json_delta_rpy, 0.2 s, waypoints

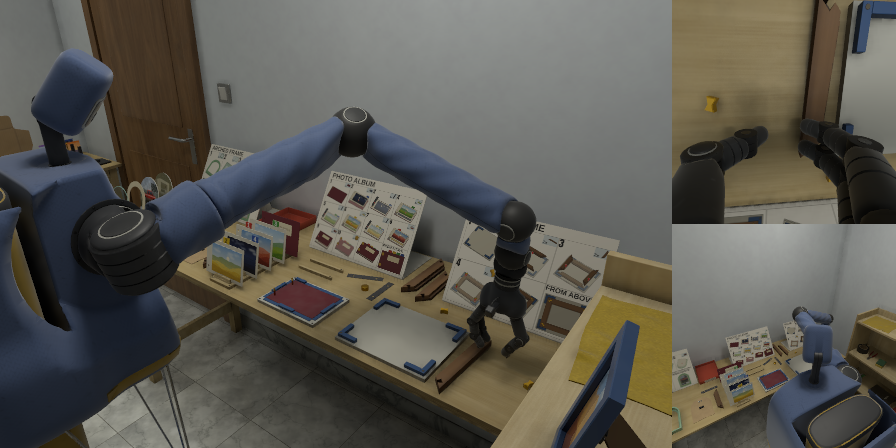R 737 -664 59, 0 8 -100, 1 100 8, 40, tips 0 -32 177, 15 30 178, -15 30 178. Base. Camera -283 -1125 874, 65 64 -41, 69 -73 -4

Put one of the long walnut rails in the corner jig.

{"arm": {"position": {"x": -4.3, "y": 3.0, "z": 12.7}, "thumb": {"thumb_x": 0.0, "thumb_y": 0.5, "thumb_z": -0.5}, "index": {"index_x": 0.0, "index_y": 0.8, "index_z": 0.1}, "middle": {"middle_x": 0.0, "middle_y": 0.8, "middle_z": 0.1}}, "base": {"forward": 0.0, "left": 0.1, "turn_left": 0.0}}
